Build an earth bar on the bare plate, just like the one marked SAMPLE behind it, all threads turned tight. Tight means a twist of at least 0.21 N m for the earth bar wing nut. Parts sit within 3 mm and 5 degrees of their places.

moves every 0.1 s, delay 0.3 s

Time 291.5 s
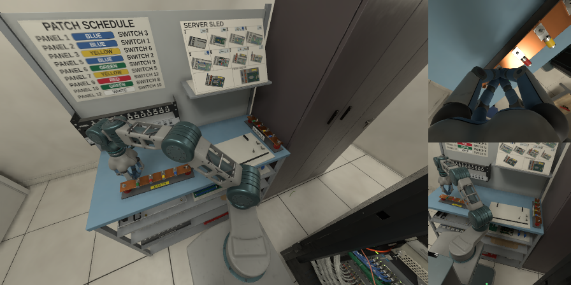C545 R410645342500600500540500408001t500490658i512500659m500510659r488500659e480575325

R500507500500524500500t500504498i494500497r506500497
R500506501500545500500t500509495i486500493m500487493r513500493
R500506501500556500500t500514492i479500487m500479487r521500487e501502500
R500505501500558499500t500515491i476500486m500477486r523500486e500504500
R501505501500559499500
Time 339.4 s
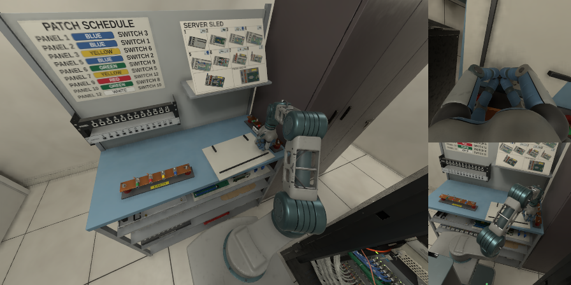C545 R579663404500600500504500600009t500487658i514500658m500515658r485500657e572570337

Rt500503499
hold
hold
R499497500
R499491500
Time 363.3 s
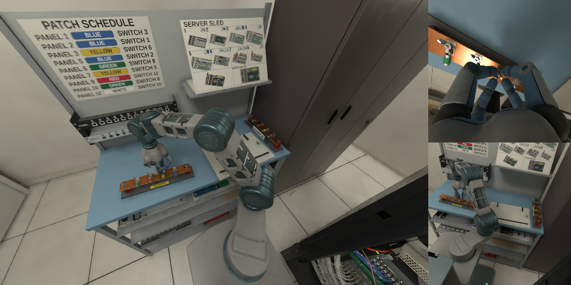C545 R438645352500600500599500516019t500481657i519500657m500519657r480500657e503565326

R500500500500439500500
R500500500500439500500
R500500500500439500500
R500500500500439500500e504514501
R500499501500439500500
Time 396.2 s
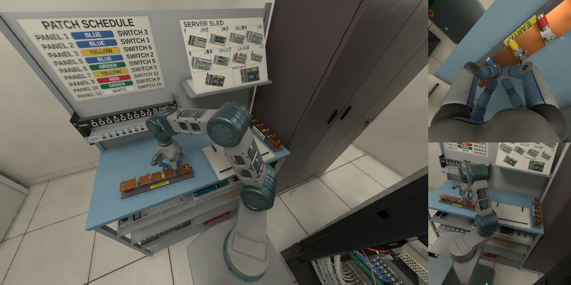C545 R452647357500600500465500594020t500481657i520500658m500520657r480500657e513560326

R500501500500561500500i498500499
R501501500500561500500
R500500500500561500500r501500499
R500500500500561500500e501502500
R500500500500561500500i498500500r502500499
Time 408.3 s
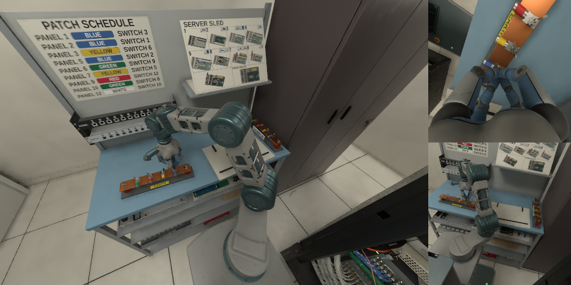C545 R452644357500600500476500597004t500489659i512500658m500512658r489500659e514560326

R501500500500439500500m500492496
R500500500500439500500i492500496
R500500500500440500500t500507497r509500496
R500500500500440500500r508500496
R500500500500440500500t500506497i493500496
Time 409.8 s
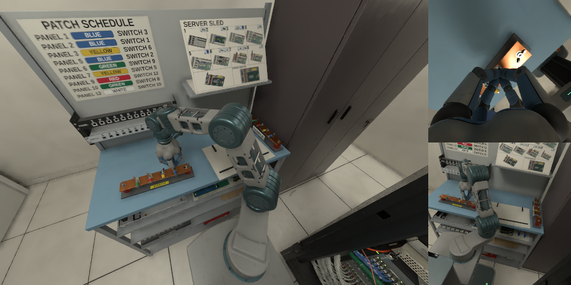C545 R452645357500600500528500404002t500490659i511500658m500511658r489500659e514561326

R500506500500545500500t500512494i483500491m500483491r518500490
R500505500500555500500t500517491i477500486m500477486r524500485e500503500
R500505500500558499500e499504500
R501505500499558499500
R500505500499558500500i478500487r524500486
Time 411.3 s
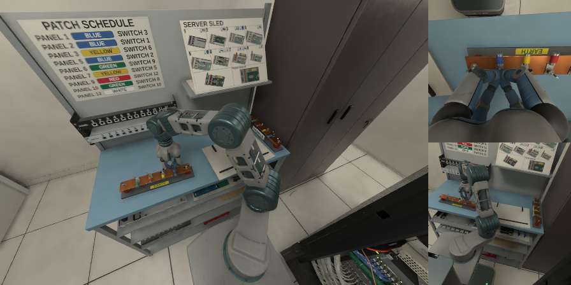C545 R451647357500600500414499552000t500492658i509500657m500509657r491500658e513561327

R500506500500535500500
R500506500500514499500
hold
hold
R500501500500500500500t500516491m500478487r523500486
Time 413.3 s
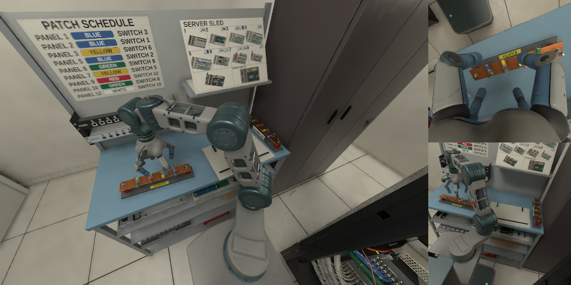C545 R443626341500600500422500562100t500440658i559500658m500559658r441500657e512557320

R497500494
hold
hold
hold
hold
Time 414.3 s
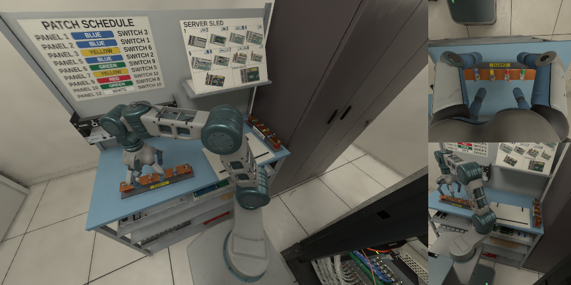C545 R437625331500600500409500542100t500440658i559500658m500559658r441500657e508557318

hold
hold
hold
hold
hold
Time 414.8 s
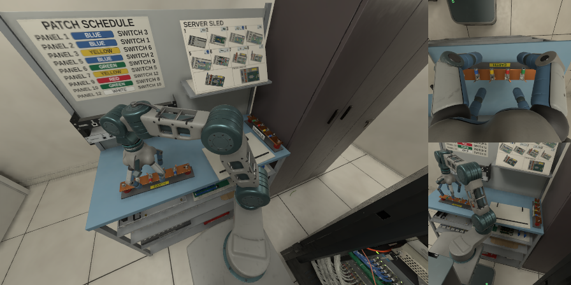C545 R437625331500600500409500542100t500440658i559500658m500559658r441500657e508557318

done
